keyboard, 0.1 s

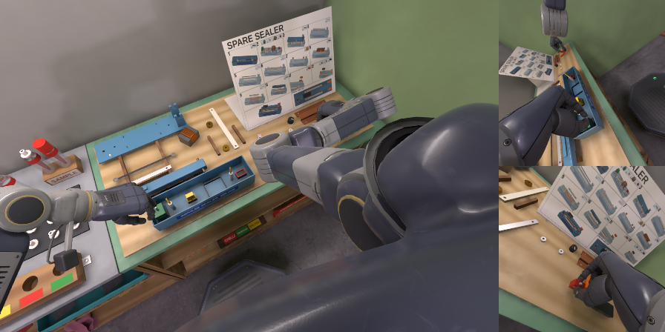R 251 621 507, 0 100 0, -49 0 87, 2, tips 15 33 124, 16 57 126, 6 44 69, -10 40 61, -21 40 55. L -252 547 168, 0 100 0, -86 0 -52, 0, tips 15 -38 124, 16 -56 126, 7 -43 74, -10 -40 66, -22 -39 60. Base. Head -30 60. Camera 683, 0 87 50, 100 0 0

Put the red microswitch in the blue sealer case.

R> a9 r15 s5 x2
